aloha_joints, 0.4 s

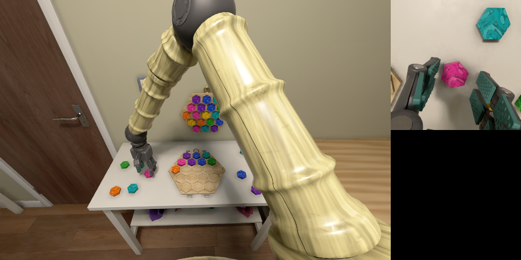R joints 132 -10 30 102 -27 -34 78, 670 111 55, 0 1 -100, 47 88 1, 57. Torso joints 596. Base. Head -13 36. Camera 135 -20 660, 79 -18 -59, -22 -97 0
[2.311, -0.178, 0.517, 1.780, -0.474, -0.598, 1.368, 0.51, 0.596, 0.000, 0.000, 0.000, -0.227, 0.634]

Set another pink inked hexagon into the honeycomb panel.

[2.291, -0.196, 0.500, 1.774, -0.470, -0.577, 1.379, 0.51, 0.596, 0.000, 0.000, 0.000, -0.227, 0.634]
